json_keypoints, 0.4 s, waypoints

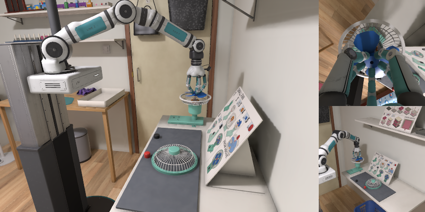R 697 281 1100, 0 0 -100, -25 -97 0, 28, tips 0 -21 146, 21 -7 146, 13 18 146, -14 19 146, -22 -8 146. Base. Camera 683 -852 1405, -17 93 -33, 99 16 -3
{"arm": {"points": [697.1, 280.9, 1220.5, 703.3, 304.5, 1100.5, 691.2, 257.5, 1100.4], "thumb": [0.0, -21.5, 145.8], "index": [21.4, -7.2, 146.5], "middle": [13.2, 17.9, 146.4], "ring": [-13.7, 18.6, 145.6], "little": [-22.2, -8.0, 146.0]}, "base": [0.0, 0.0, 0.000]}

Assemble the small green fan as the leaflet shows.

{"arm": {"points": [697.4, 281.4, 1211.6, 701.8, 297.9, 1091.6, 693.4, 265.2, 1091.6], "thumb": [0.0, -12.1, 141.0], "index": [6.3, -2.4, 138.5], "middle": [4.3, 6.8, 140.0], "ring": [-4.0, 8.7, 139.6], "little": [-7.4, -5.5, 139.0]}}
